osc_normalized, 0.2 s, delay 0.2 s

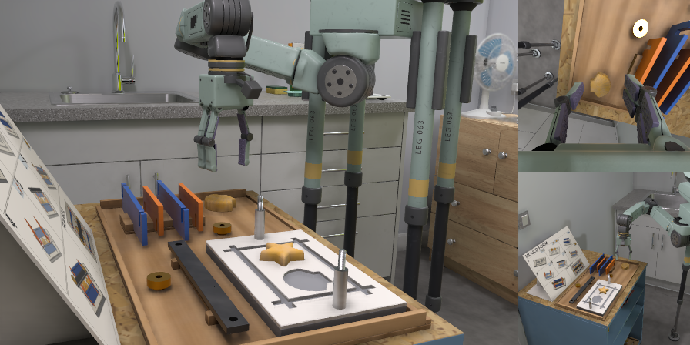R 573 -60 907, 0 1 -100, 96 -28 0, 66. Base. Camera 1311 523 1095, -80 -56 -22, -57 82 2

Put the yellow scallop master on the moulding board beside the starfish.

[-0.019, -0.018, -0.093, 0.005, 0.001, -0.019, -0.10, 0.000, 0.000, 0.000]
